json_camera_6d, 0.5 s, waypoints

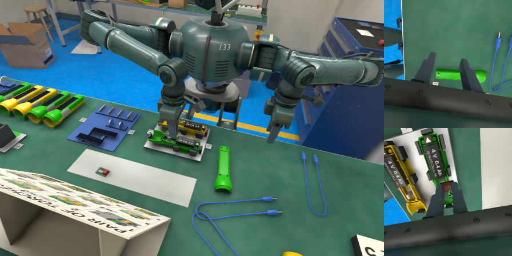R -59 10 680, -6 74 68, -27 64 -72, 15. L 245 18 651, -7 74 67, -27 64 -73, 44. Base. Camera 571, 6 -74 -67
{"right": {"position": [-0.059, 0.010, 0.680], "rotation": [0.961, 0.222, -0.162, -0.269, 0.641, -0.719], "gripper": 0.015}, "left": {"position": [0.245, 0.018, 0.651], "rotation": [0.962, 0.226, -0.154, -0.265, 0.635, -0.725], "gripper": 0.044}, "base": [0.000, 0.000, 0.000]}

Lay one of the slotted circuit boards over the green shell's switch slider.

{"right": {"position": [-0.064, 0.016, 0.712], "rotation": [0.961, 0.203, -0.188, -0.277, 0.691, -0.668], "gripper": 0.010}, "left": {"position": [0.245, 0.019, 0.651], "rotation": [0.962, 0.225, -0.154, -0.265, 0.635, -0.725], "gripper": 0.044}, "base": [0.000, 0.000, 0.000]}
